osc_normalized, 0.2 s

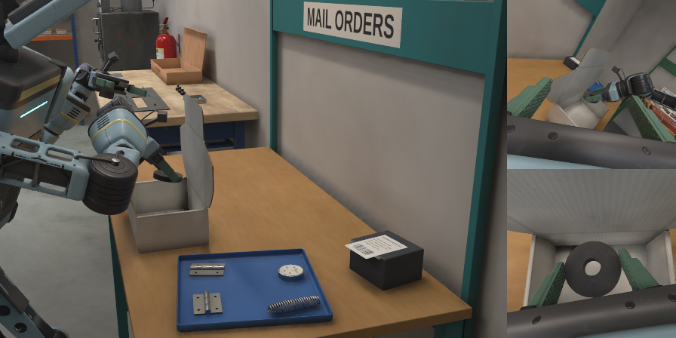R 437 135 957, 53 28 -80, 47 -88 1, 75. L 288 413 1130, 72 -69 -7, -64 -70 32, 110. Base. Camera 652 -1312 1421, 0 95 -30, 100 -1 -1

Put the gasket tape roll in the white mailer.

[-0.051, 0.192, -0.059, 0.004, 0.016, 0.001, 0.06, 0.000, 0.000, 0.000, 0.000, 0.000, 0.000, -1.00, 0.000, 0.000, 0.000]
